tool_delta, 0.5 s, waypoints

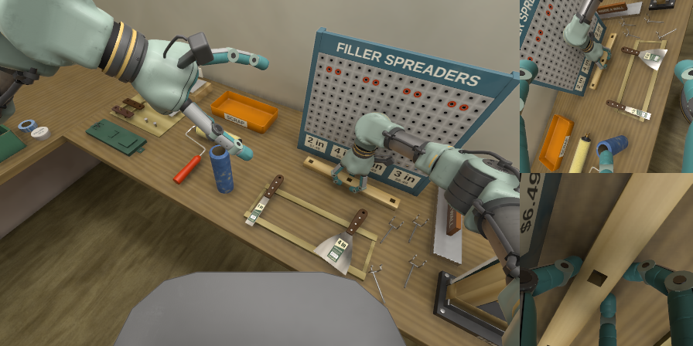R 291 672 491, 0 100 1, -57 0 -82, 42, tips 0 -36 147, 21 14 144, -21 15 144. L -39 251 321, 71 67 22, 20 10 -97, 142, tips 0 82 147, 71 -41 147, -71 -41 147. Base. Head 0 52. Camera 691, 0 79 62, 100 0 0

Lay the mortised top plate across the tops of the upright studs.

R505504455500500499485t500516495i491493496m509493496 L500500500500500500500 B500500500
